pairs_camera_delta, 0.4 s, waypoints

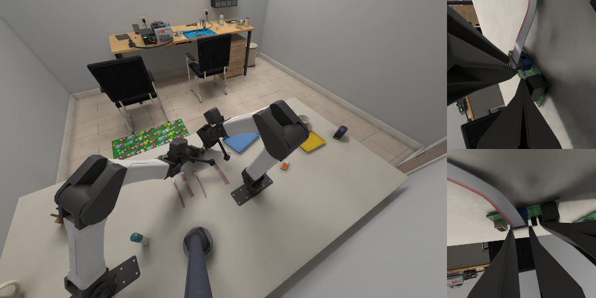R -89 -19 784, -58 15 80, -57 62 -53, 16. L -110 3 774, 22 -36 91, -30 86 41, 0. Camera 638, 0 -61 -79

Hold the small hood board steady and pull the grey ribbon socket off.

R: position x=-15 y=-27 z=-6 rotation rx=+5.9 ry=-2.4 rz=+2.0 grip=-3 | L: position x=+0 y=+0 z=+0 rotation rx=+0.1 ry=+0.0 rz=+0.0
